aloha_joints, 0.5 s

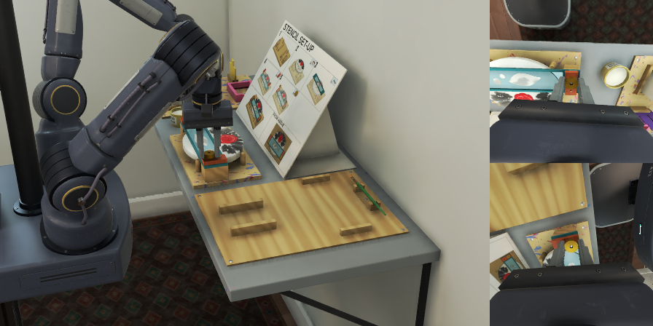R joints -7 42 42 104 135 -67 -10, 381 11 78, 0 0 -100, -99 15 0, 25. L joints 13 13 13 116 -28 55 14, 382 255 78, 0 0 -100, 6 100 0, 25. Torso joints 447. Base. Camera 42 -1453 838, 25 85 -47, 96 -29 -1
[0.225, 0.230, 0.231, 2.017, -0.497, 0.959, 0.239, 0.23, -0.115, 0.734, 0.732, 1.810, 2.350, -1.171, -0.177, 0.23, 0.447, 0.000, 0.000, 0.000]

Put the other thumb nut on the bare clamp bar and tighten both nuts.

[0.378, 0.242, 0.404, 2.016, -0.540, 0.981, -0.866, 0.00, -0.269, 0.664, 0.509, 1.809, 2.488, -1.087, 0.790, 0.00, 0.446, 0.000, 0.000, 0.000]
